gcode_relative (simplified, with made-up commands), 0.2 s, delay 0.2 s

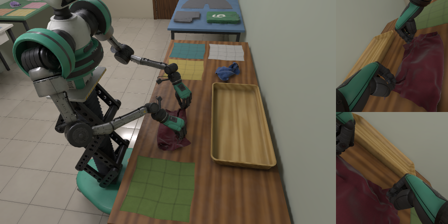R 482 -71 830, 12 1 -99, 99 4 12, 0, tips 13 44 122, 23 50 126, 2 52 126, -13 52 122, -27 54 109. L 472 127 847, 0 0 -100, -75 66 0, 0, tips 14 -47 122, 21 -55 125, 4 -56 125, -13 -51 122, -28 -53 110. Base. Camera 575 -858 1680, -14 74 -66, 99 15 -3

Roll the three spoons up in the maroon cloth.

T1 G91 G1 X0.4 Y0.8 Z-1.1 A-0.3 B1.3 C0.0 S16.6
T1 M100 (thumb) 0.7 -1.7 0.8
T1 M100 (index) -0.7 3.9 0.7
T1 M100 (middle) 0.6 1.5 0.1
T1 M100 (ring) 0.0 3.0 0.1
T1 M100 (little) 0.1 3.3 0.0
